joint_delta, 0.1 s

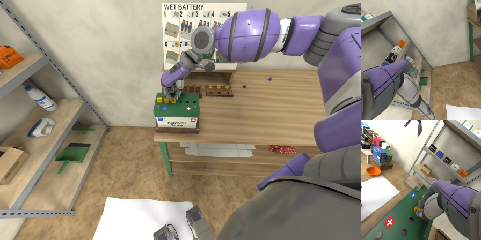R joints 115 61 -106 104 114 -49 -40, 464 -181 1021, -1 -1 -100, 31 95 -1, 0, tips 15 38 124, 16 56 125, 6 44 72, -10 40 64. L joints 3 54 49 134 69 -98 14, 331 398 1095, 0 0 -100, -100 0 0, 96, tips 15 12 123, 21 -106 124, 4 -106 125, -13 -107 122. Torso joints 487. Base. Head -27 53. Camera 121 -34 1370, 53 -28 -80, -46 -89 0

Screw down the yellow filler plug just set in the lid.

R557528432591305583841500t502510497i502490497m500500497r500500497 L501501499500500500501500 B500500500 E500500
